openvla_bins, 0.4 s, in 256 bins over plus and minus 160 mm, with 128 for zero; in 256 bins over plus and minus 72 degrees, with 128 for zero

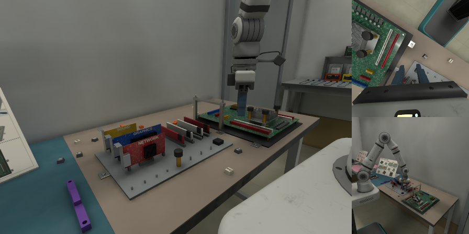R 201 -21 551, 4 95 32, -26 32 -91, 32. Base. Camera 268, -3 -95 -32

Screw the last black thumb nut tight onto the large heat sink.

56 145 84 126 62 107 74 128 128 128
